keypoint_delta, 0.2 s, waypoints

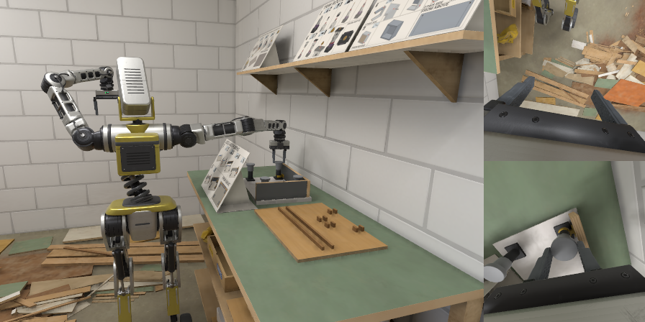R 220 403 1789, 0 100 -1, 100 0 5, 48. L -712 125 1699, 0 100 0, -96 0 -28, 110. Base. Camera 1371, 0 22 98, 100 -1 0

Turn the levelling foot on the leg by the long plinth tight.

R501501500510500531490499471 L500499499 B501500500
